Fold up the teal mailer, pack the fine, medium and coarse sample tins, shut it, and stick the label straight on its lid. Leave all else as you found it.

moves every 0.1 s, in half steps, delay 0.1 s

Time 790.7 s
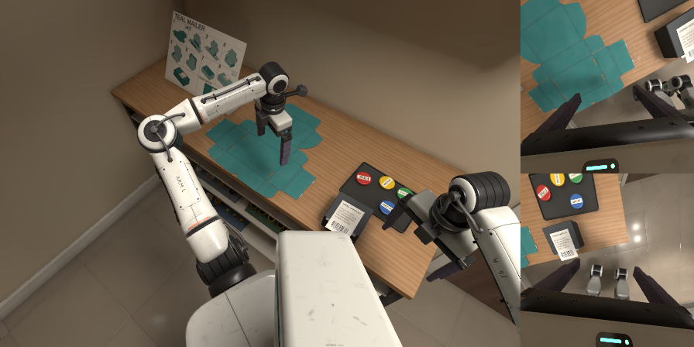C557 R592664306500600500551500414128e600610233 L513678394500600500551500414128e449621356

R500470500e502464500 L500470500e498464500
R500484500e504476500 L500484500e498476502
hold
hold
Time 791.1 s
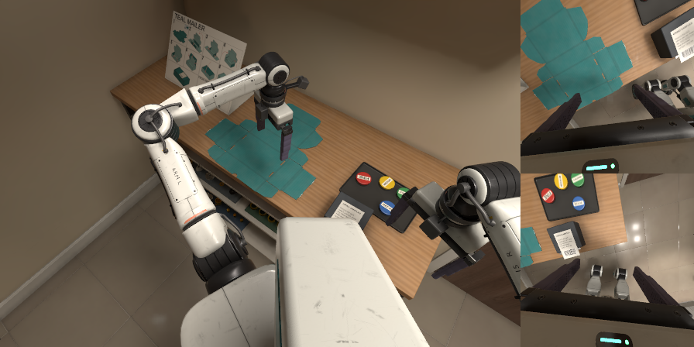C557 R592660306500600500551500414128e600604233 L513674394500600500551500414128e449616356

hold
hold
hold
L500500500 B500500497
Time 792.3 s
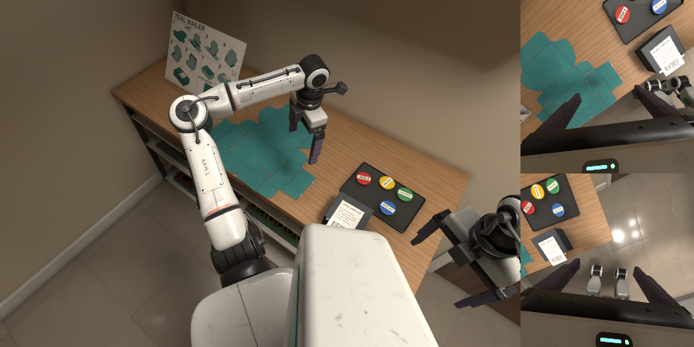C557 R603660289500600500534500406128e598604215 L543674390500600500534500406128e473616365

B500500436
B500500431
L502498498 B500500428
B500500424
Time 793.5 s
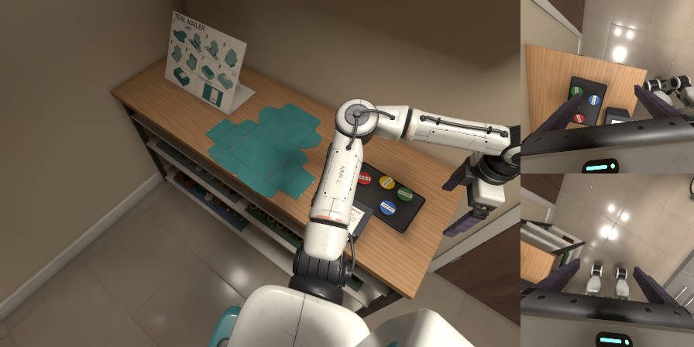C557 R614660213500600500465500406128e562604160 L634674329499600500465500406128e565615356

B500500431
B500500436
B500500441
R500500502 B500500446
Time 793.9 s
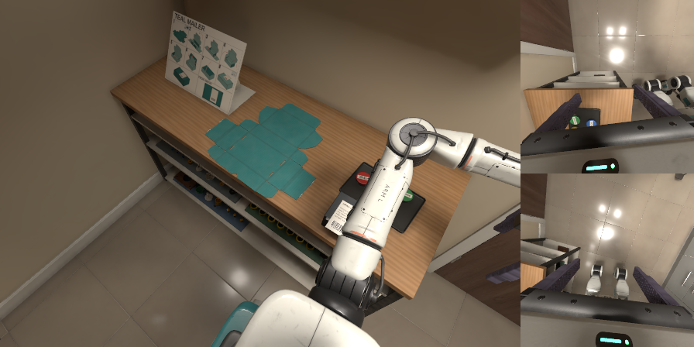C557 R608660192500600500447500415128e546604150 L650674302500600500447500415128e587615342

L500500502 B500500452
B500500459
B500500467
B500500475
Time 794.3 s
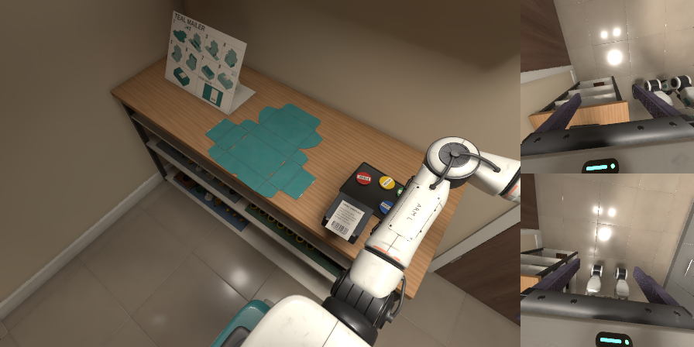C557 R601660179500600500436500423128e534604146 L657674283500600500436500423128e600616330

L498500502 B500500482
R502498502 B500500490
L500500502 B499500497
R500500502 B493500500
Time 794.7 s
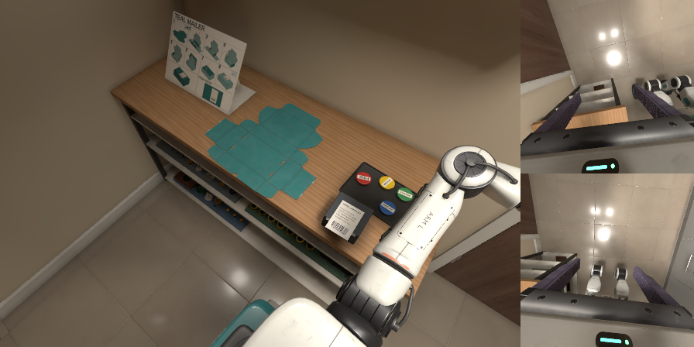C557 R599660176500600500433500425128e531604146 L659674277500600500433500425128e603616327

B484500500
B475500500
B466500500
B458500500
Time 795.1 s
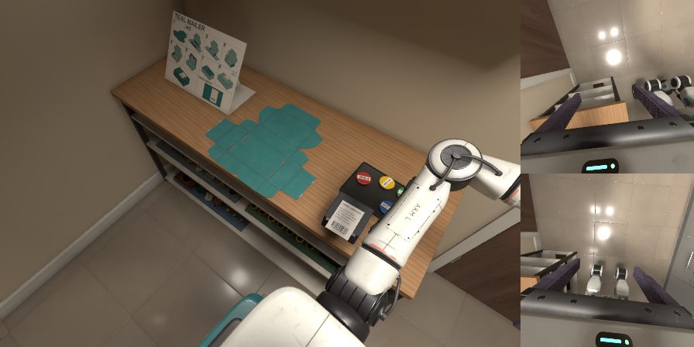C557 R591660183500600500433500425128e524604153 L651674284500600500433500425128e596616334

B451500499
B446500499
B441500500
B437500500
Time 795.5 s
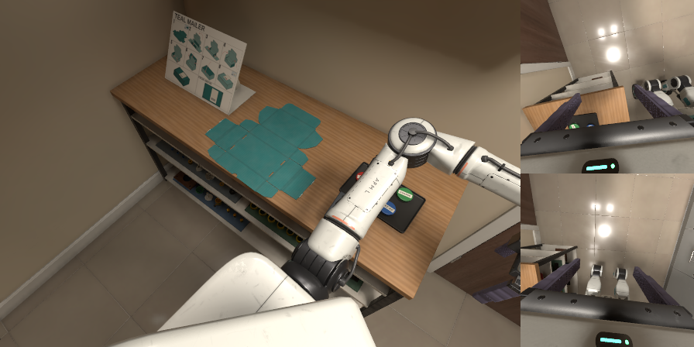C557 R573660199500600500433500425128e506604168 L634674300500600500433500425128e578616350

B434500500
B433500500
B433500500
B434500500
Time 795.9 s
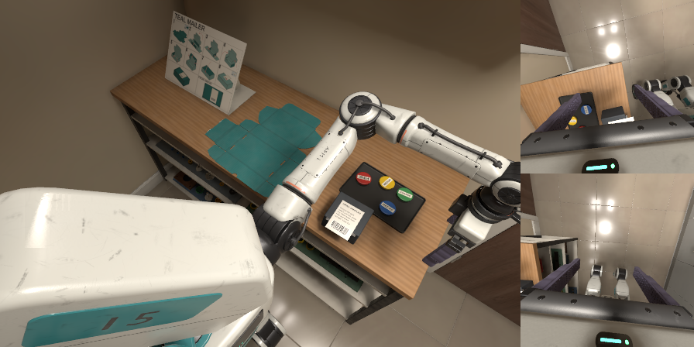C557 R551660219500600500433500425128e483604188 L611674320500600500433500425128e556616370

B436500500
B440500499
B445500499
B451500500
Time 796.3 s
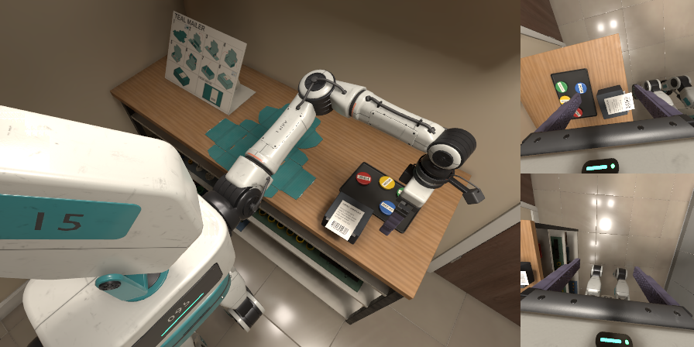C557 R531660237500600500433500426128e463604206 L591674338500600500433500426128e536616388

B458500500
B466500500
B474500500
B483500500
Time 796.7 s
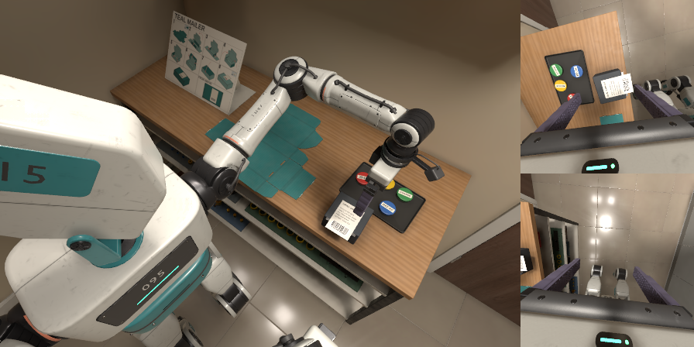C557 R519660247500600500433500426128e451604217 L579674349500600500433500426128e524616399

B492500500
B499500502
B501500507
B500500513
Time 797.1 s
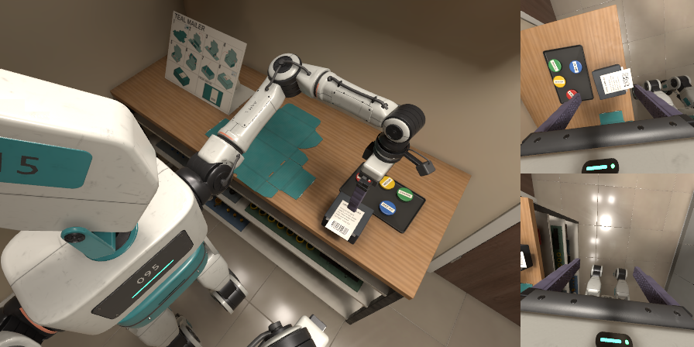C557 R518660249500600500434500425128e451604218 L577674351500600500434500425128e522616401

B500500520
B500500526
R502500502 L500500502 B499500532
B499500538
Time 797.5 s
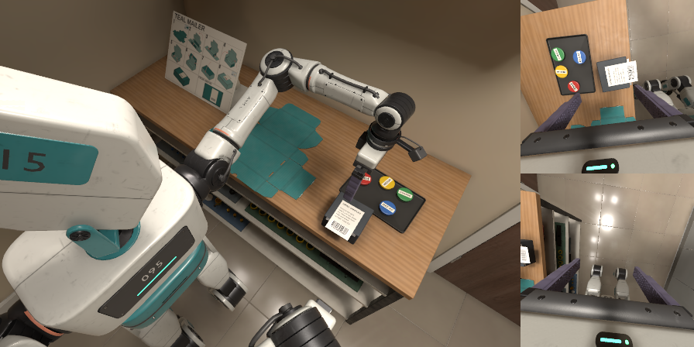C557 R523660257500600500440500420128e458604221 L574674363500600500440500420128e514616408

L498500502 B500500543
B500500548
B500500553
B500500558
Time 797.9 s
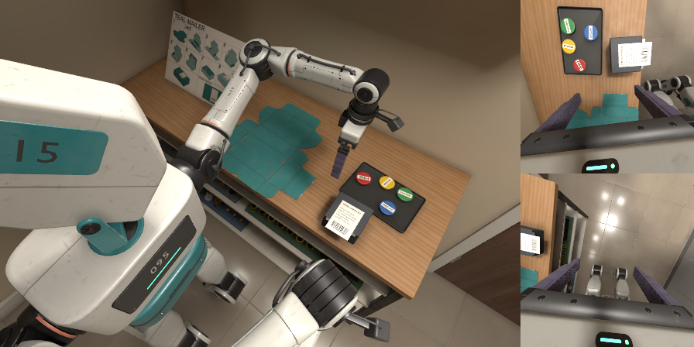C557 R529660272500600500452500412128e470604227 L564674384500600500452500412128e498616420

R500500502 L498500502 B500500563
B500500567
B500500570
B500500573
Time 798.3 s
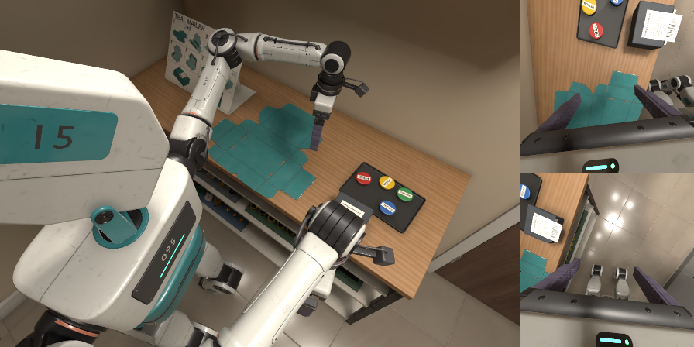C557 R534660294500600500471500404128e486605238 L545674411500600500471500404128e474616433

B500500576
B500500578
B500500580
B500500582
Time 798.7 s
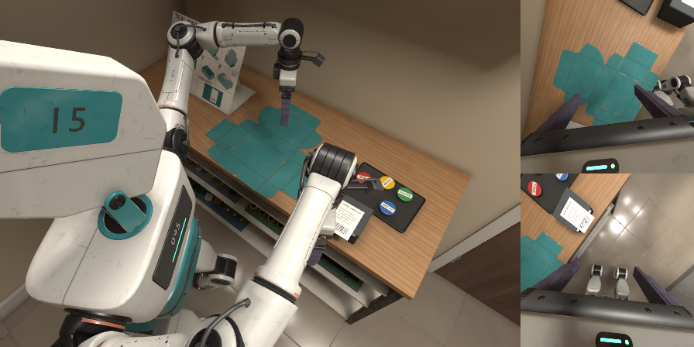C557 R535660321500600500495500400128e501605255 L517674437500600500495500400128e442616441

B500500583
B500500583
B500500582
B500500582
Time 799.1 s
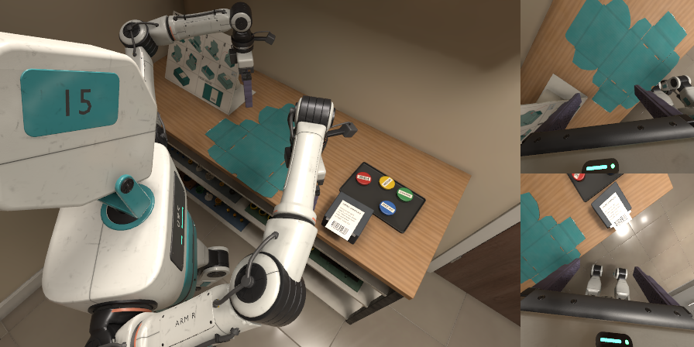C557 R528660348500600500521500402128e513605276 L481674456500600500521500402128e408616441

B500500581
B500500580
B500500578
B500500575
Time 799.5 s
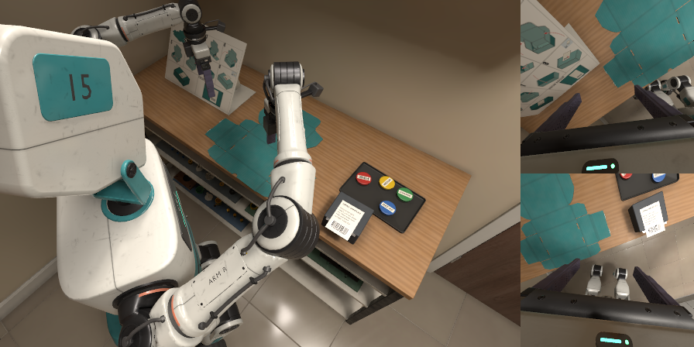C557 R515660373500600500545500410128e518605299 L443674466500600500545500411128e376616433

B500500572
B500500569
B500500566
B500500562
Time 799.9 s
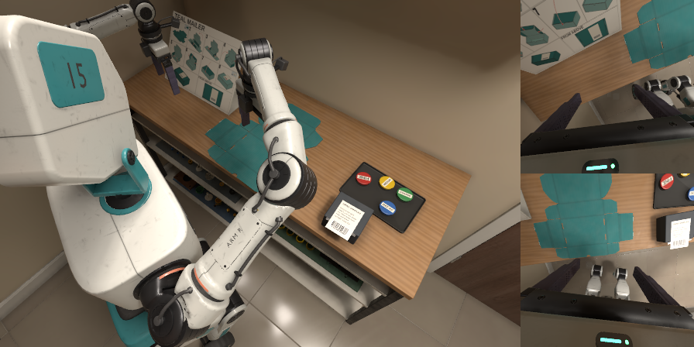C557 R499660391500600500563500422128e518605319 L408674466500600500563500422128e350616419

B500500557
B500500552
B500500547
B500500541
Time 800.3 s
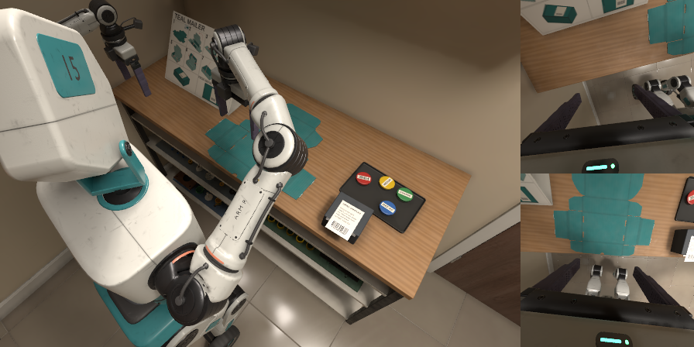C557 R484660402500600500575500434128e515605334 L383674461500600500575500434128e333616405

L502500500 B500500536
R502500500 B500500530
B500500524
B500500518
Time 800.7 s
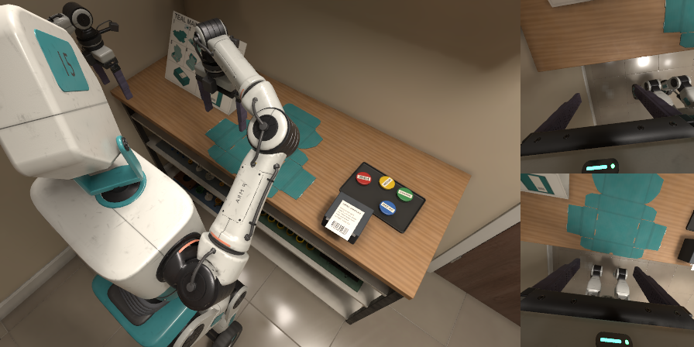C557 R475660407500600500581500441128e512604343 L369674456500600500581500441128e324616396

R502500498 L502500502 B500500512
B500500506
hold
hold
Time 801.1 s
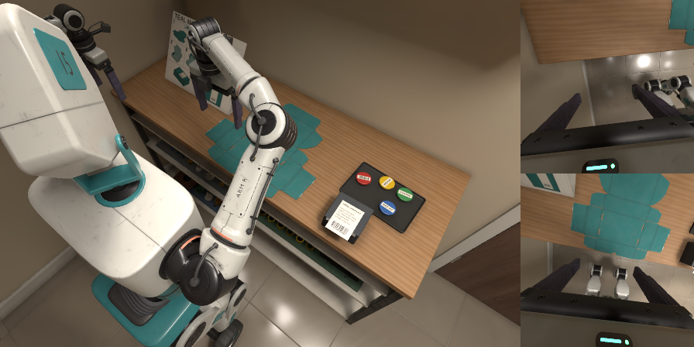C557 R473660408500600500582500443128e512604344 L365674455500600500582500443128e323616394

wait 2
R496502500500502502500
R490502503500506504500
R484504503503512508500
R478506505503516512500
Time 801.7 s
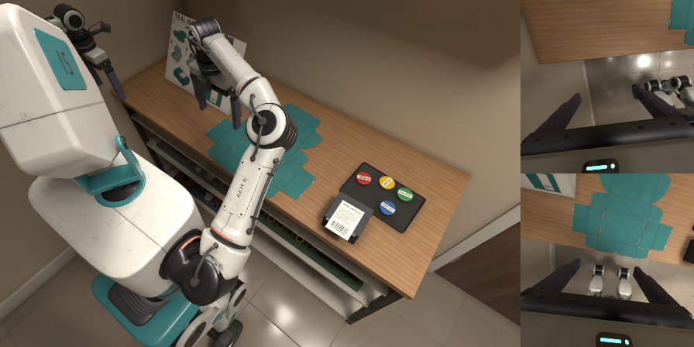C557 R471660408497600501579503439128e512605344 L365674455500600500582500443128e323616394

R472506506501520514500e502498498
R466504506501524516500e502496496
R459504509501528520500e504498498
R455504509500532524500e508502497
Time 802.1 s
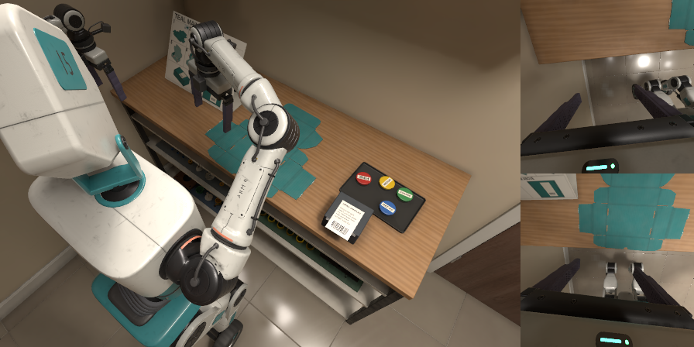C557 R464661410485599504566513426128e513605344 L365674455500600500582500443128e323616394

R451502509498538526500e508502497
R447498512494542530500e510502495
R443492512492546533500e510502497
R441490514488550535500e512504495
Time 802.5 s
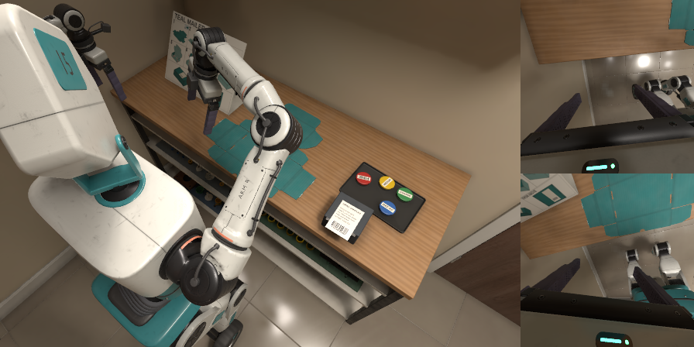C557 R452661412465593508535521409128e515605343 L365674455500600500582500443128e323616394

R441486516485554539500e512504495
R441480520481558541500e514504495
R443474522475560546500e514504495
R445470524471562548500e514504495
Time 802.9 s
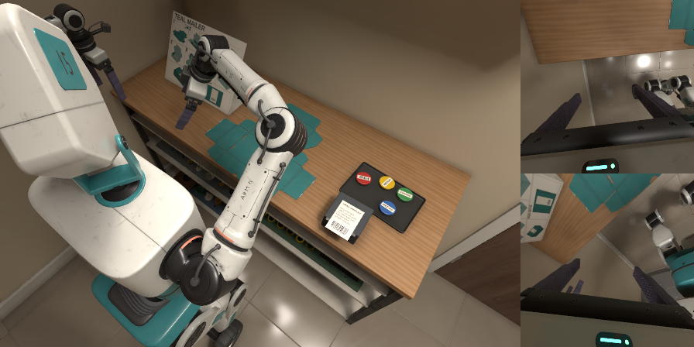C557 R439657416442580515486509401128e517606342 L365674455500600500582500443128e323616394

R452464529465564550500e516504493
R458460533459566553500
R469458538456568555500
R479456544452568559500
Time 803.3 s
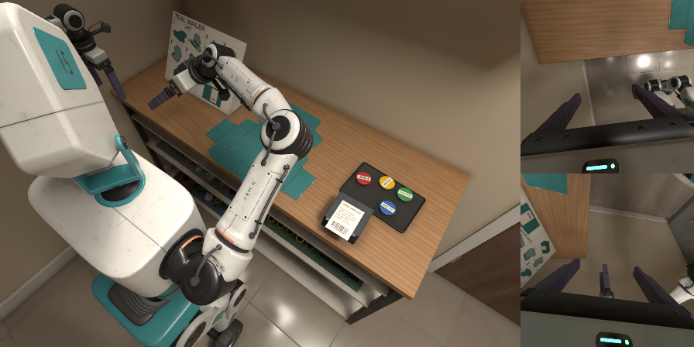C557 R429648424425560529444467424128e520606341 L365674455500600500582500443128e323616394

R491458549446568562500
R504460552444566564500
R516464555442566568500
R530472558441566570500
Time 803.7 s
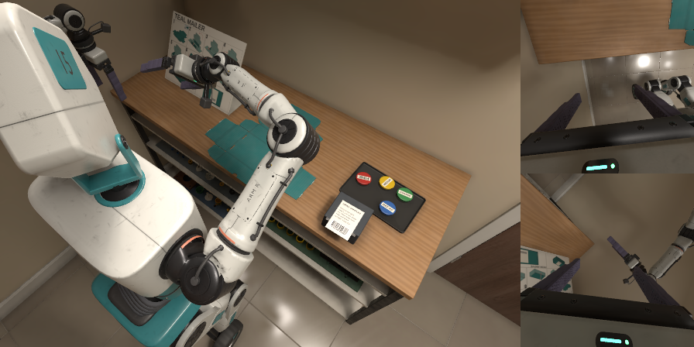C557 R430639435421537549449416480128e523607339 L365674455500600500582500443128e323616394

R538476560439564572500
R544478561439566578500
R544484557441568580500
R545502549443568578500
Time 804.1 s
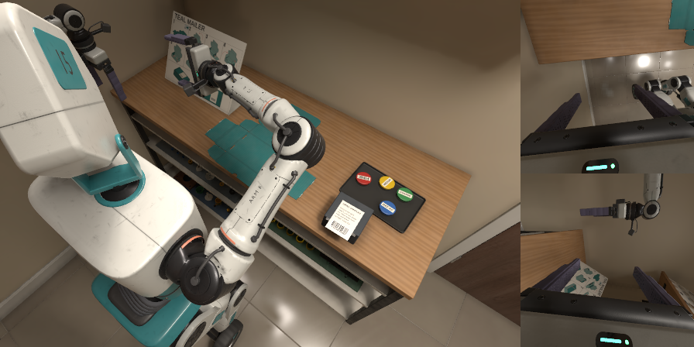C557 R439635448435522573510408537128e525607338 L365674455500600500582500443128e323616394

R551524539445568572500
R562548524444568564500
R571568507446570558500
R580582491447572552500e490492501
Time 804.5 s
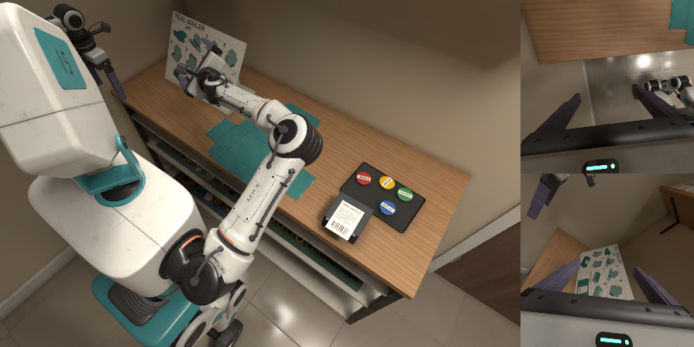C557 R452644454466531589573449546128e523606339 L365674455500600500582500443128e323616394

R599586479451572543500e496494496
R628580473456572535500e511502491
R652576464460570529500e529514486
R659578449458568525500e541524483
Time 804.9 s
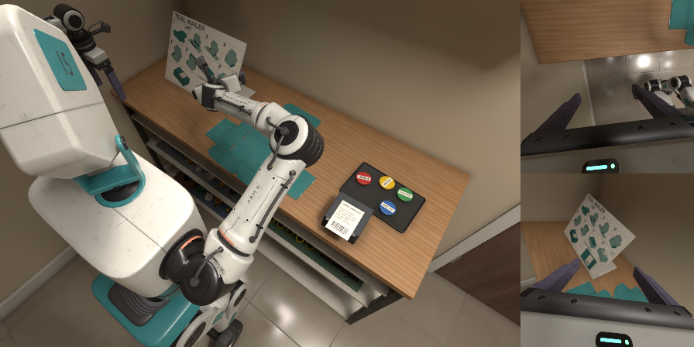C557 R479663448502556583599486508128e526607337 L365674455500600500582500443128e323616394

R648582434456562525500e543530481
R627584419456556525500e543530479
R604580409458550525500e539532479
R582570406459544523500e535530480
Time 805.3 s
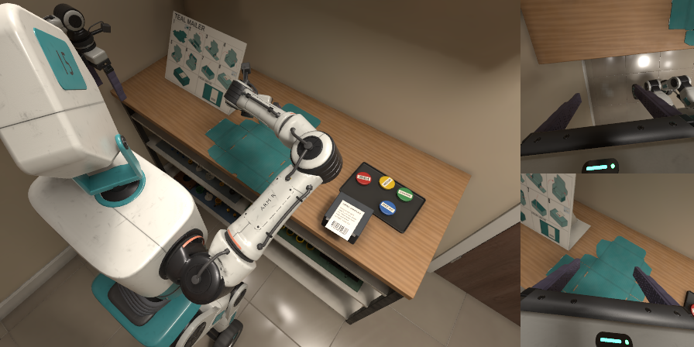C557 R508681430519582555594501466128e536614332 L365674455500600500582500443128e323616394

R562562410461538521500e529528482
R546550415463532519500e525524482
R533540422467524516500
R521532432473520516500
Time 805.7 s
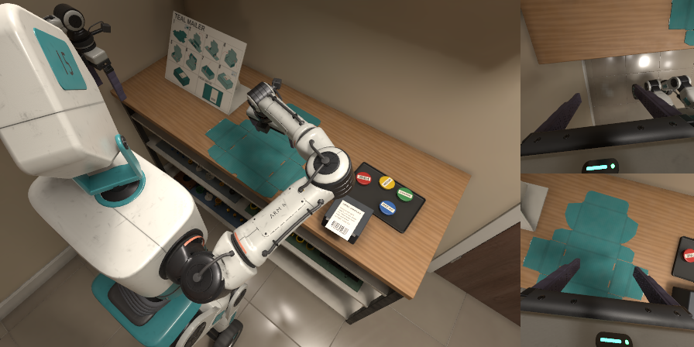C557 R518692411515596525583502444128e542620327 L365674455500600500582500443128e323616394

R514524445479516513500
R509516459483512509500
R506510472488508505500
R503504486494504502500
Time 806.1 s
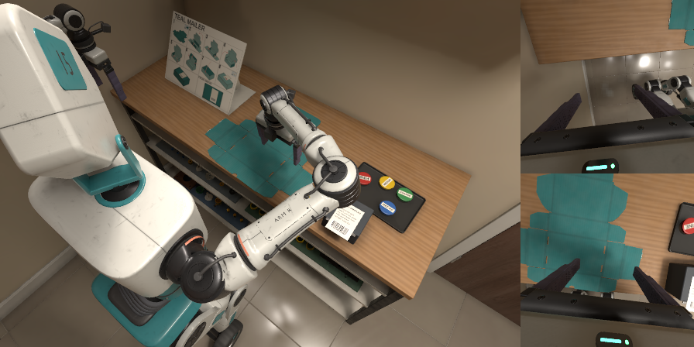C557 R521696401509599512577500436128e545622325 L365674455500600500582500443128e323616394

hold
R500500500
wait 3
L500502500
L500508500500498496500
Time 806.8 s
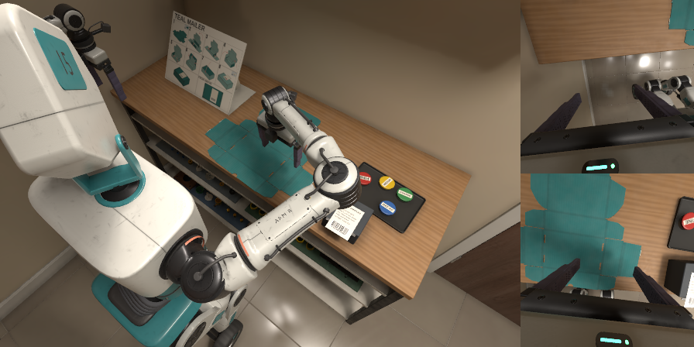C557 R521697401509599511576500435128e545622325 L365674455500600500582500443128e323616394

L502516500497494492500
L504526502495492490500
L510534501495490488500e490536507
L516540501495488486500e488546507
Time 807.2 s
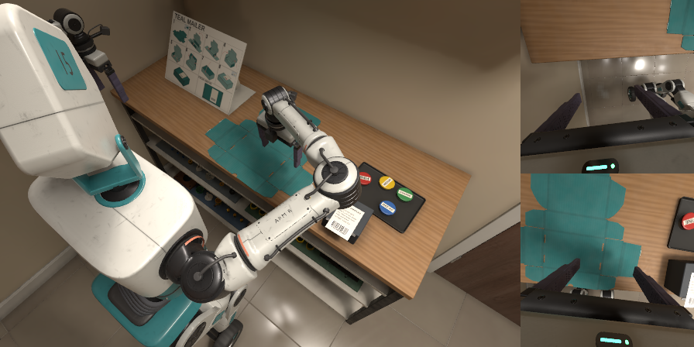C557 R521697401509599511576500435128e545622325 L367680455507600497585492448128e321622394

L524546500493488482500e491554511
L534554500491488481500e495562516
L548558501491490481500e499564518
L566558500489492481500e508568526
